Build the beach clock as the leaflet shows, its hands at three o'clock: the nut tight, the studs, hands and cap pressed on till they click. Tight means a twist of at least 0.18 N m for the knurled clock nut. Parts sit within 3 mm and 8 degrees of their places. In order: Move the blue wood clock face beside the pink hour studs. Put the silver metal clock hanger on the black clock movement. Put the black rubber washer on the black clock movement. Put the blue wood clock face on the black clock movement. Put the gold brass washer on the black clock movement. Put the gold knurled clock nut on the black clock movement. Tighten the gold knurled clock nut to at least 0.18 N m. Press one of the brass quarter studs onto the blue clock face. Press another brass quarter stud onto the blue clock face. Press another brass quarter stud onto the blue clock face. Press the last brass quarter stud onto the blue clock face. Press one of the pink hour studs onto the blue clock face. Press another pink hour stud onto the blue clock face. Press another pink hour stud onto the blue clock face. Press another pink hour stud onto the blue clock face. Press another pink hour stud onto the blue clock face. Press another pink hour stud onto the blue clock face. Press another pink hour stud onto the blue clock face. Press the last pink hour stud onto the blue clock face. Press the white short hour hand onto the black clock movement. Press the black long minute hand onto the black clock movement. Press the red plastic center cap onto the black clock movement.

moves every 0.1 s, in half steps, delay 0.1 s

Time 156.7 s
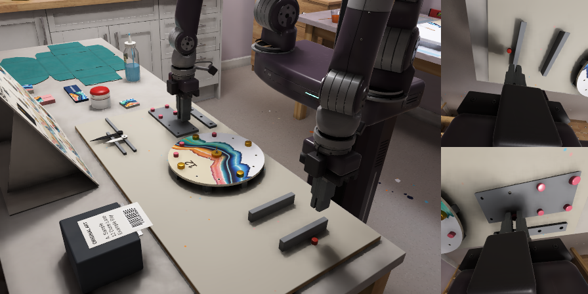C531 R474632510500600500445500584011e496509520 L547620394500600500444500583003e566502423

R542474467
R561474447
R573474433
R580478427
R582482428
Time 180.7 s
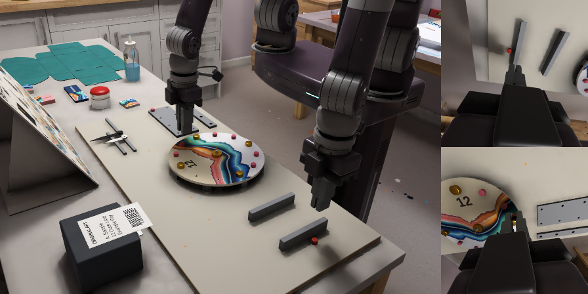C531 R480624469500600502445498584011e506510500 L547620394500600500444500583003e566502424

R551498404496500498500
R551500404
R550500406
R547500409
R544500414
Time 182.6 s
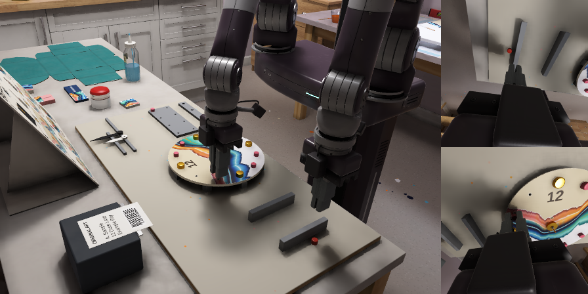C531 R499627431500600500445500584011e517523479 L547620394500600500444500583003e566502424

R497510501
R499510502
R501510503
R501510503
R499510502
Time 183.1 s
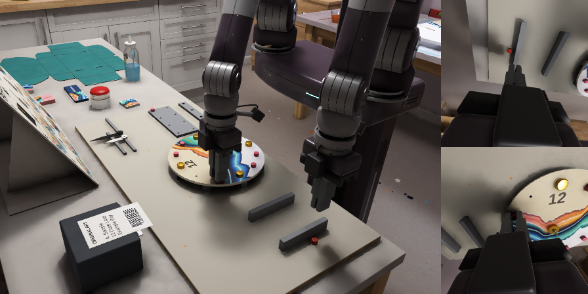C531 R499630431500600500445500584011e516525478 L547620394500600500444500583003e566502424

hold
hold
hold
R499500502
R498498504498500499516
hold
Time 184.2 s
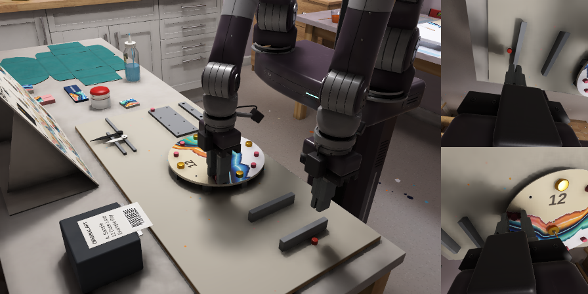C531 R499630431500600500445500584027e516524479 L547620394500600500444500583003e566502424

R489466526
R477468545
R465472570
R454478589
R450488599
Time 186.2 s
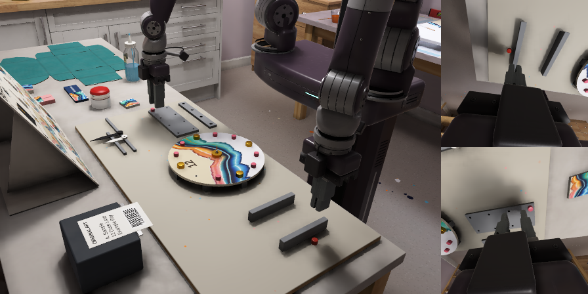C531 R451627522500600499445501584027e487510531 L547620394500600500444500583003e566502423

R486516529
R495518511
R498512504
hold
R502500501
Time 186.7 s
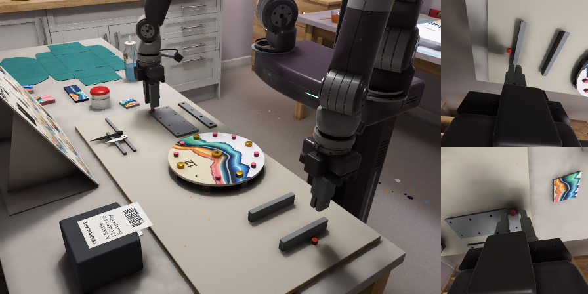C531 R448631527500600500445500584027e484513533 L547620394500600500444500583003e566502424

hold
R502498501
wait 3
R503498499
hold
hold
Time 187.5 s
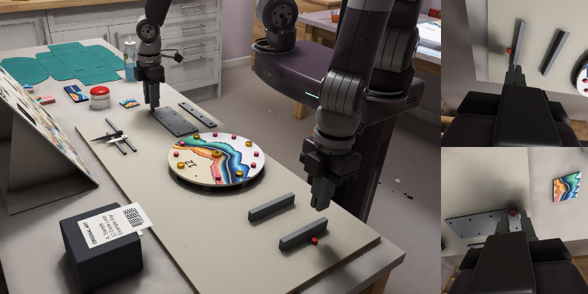C531 R448631527500600500445500584027e484513533 L547620394500600500444500583003e566502424

hold
R503514499
R506526496
R505520498
hold
hold
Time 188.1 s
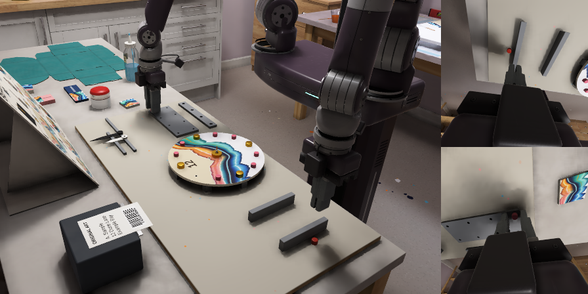C531 R449635526500600500445500584027e483516532 L547620394500600500444500583003e566502424

R502498501500500500480
hold
hold
hold
R502496501500502500496
R502486501
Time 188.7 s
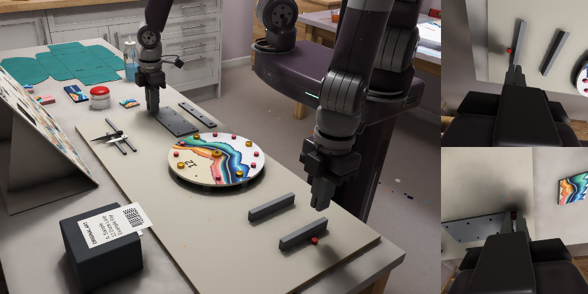C531 R449635526500600500445500584011e483516532 L547620394500600500444500583003e566502424

R504476495500500500500
R511476479
R519482460
R527484435
R535486415
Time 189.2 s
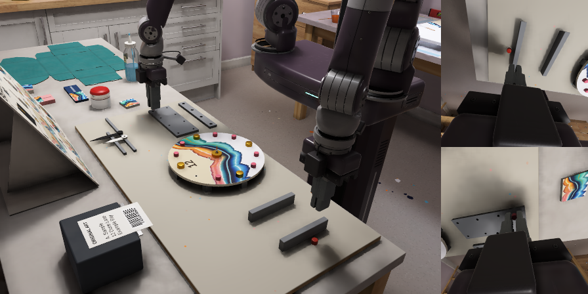C531 R452630520500600500446500584011e487512527 L547620394500600500444500583003e566502424

R538486408
R539486406
R542486405
R542484405
R539484406
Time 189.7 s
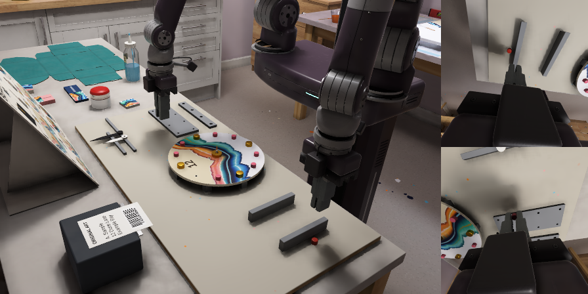C531 R462626494500600501446499584011e495510512 L547620394500600500444500583003e566502424

R539488406
R540494404
R540496404
R539498406
R539498406
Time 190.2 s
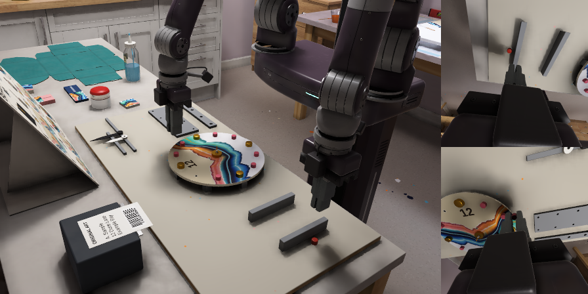C531 R473624468500600502446498584011e503512498 L547620394500600500444500583003e566502424

R540498404496500498500
R539498406
R537500411
R534500419
R526502437
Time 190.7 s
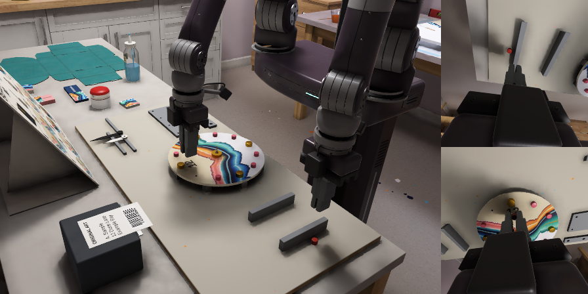C531 R483624442500600501446499584011e509520485 L547620394500600500444500583003e566502424

R518506458
R509510478
R503514493
R502510501
R501502503
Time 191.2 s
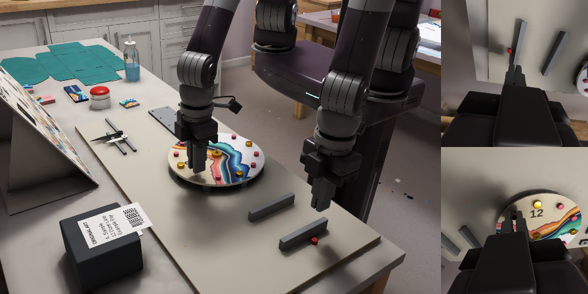C531 R486627434500600500446500584011e510524481 L547620394500600500444500583003e566502424

hold
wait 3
R498500504
hold
hold
hold
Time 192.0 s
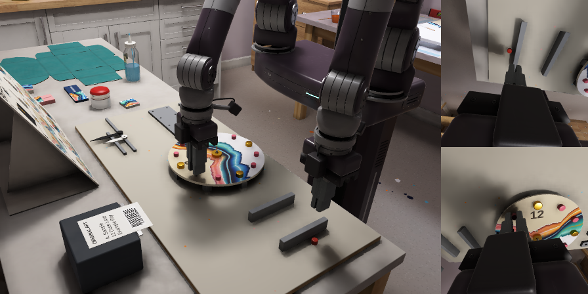C531 R486627434500600500446500584011e510524481 L547620394500600500444500583003e566502424

R500502504
R500508504
R498510504
R499510502
R501510503
R501512503
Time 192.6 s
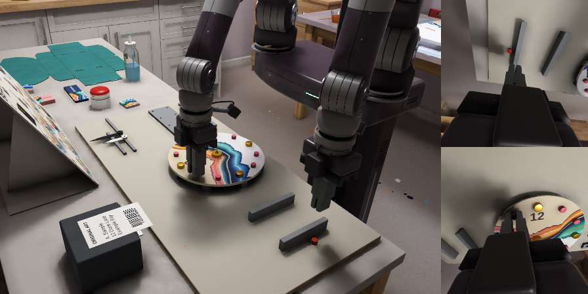C531 R486629434500600500446500584011e509526480 L547620394500600500444500583003e566502424

hold
hold
R500506504
R500502504
R502496505
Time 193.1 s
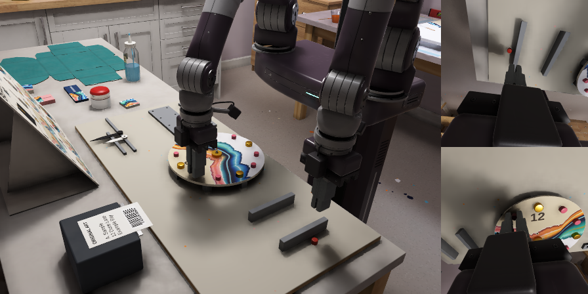C531 R486629434500600500446500584011e509526480 L547620394500600500444500583003e566502423

R503494503
R503494503
R505496504
R505502504
R501506503
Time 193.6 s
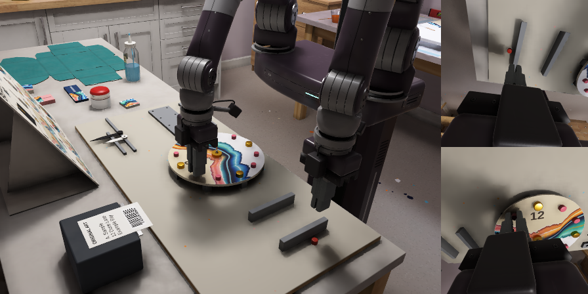C531 R487629434500600500446500584011e510525481 L547620394500600500444500583003e566502424

R500508504
R500508504
R501504503
hold
hold
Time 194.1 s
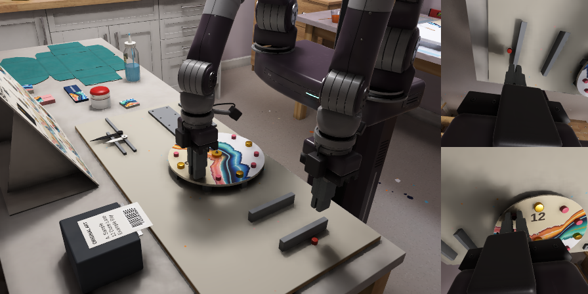C531 R486631434500600500446500584011e509526480 L547620394500600500444500583003e566502424

R501498503
R500496504500500500516
hold
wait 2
R501496503
R501484503
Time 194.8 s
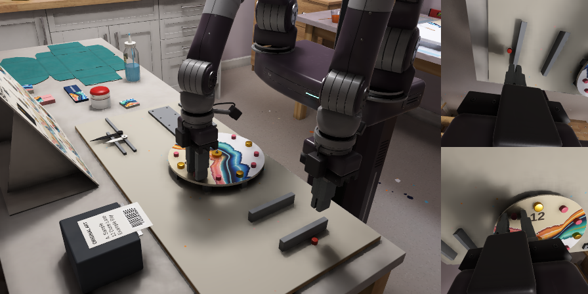C531 R486630434500600500446500584027e510526481 L547620394500600500444500583003e566502424

R498472506500500500495
R484474517
R469484533500498500500
R449494550
R431498567500498500500
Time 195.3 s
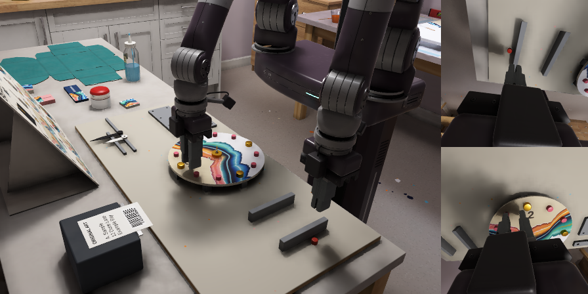C531 R480626441500600500445500583022e506521485 L547620394500600500444500583003e566502424

R424498574
R425498577
R424500579502498501500
R422500578502496501500
R422498578
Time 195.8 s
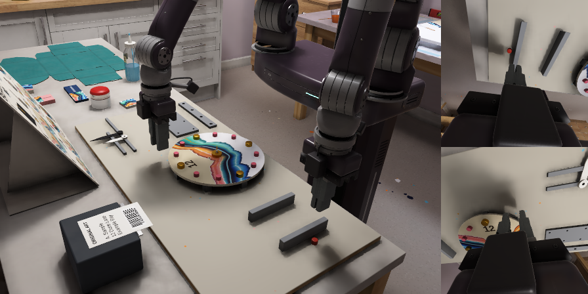C531 R458626461501600500443501582022e494520497 L547620394500600500444500583003e566502424

R422498578501498503500
R424500574501498503500
R428500570
R441502560502498501500
R457504545
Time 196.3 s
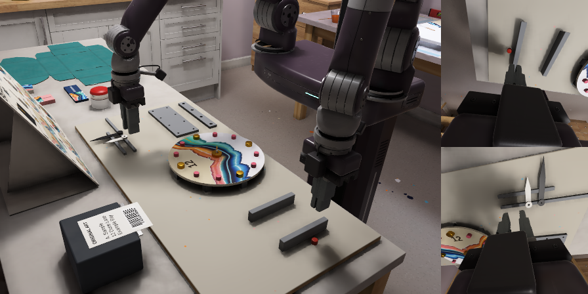C531 R439626480501600500442501581022e483522507 L547620394500600500444500583003e566502424

R477512525
R492518510
R499516502
R500510500
hold
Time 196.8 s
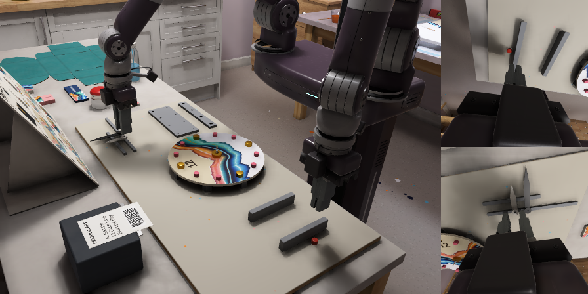C531 R435630483501600500441500581022e480526508 L547620394500600500444500583003e566502424

R501500503
hold
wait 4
R503500499
hold
R502498501
